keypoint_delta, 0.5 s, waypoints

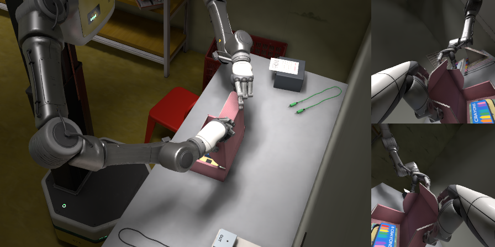R 155 1106 941, 47 77 43, 56 -64 53, 52, tips 11 3 134, 16 96 135, 7 47 80, -11 43 71. L 214 1105 1081, 2 77 -63, -3 63 77, 52, tips 11 -3 134, 16 -96 136, 7 -47 80, -11 -44 71. Base. Camera 2152, 2 74 67, 100 -3 0

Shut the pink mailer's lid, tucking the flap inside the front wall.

R464524511507490517488491517t501506500i500500500m500500500r500500500 L465524518497491484483492496t501495501i500500500m500500500r500500500 B500500500
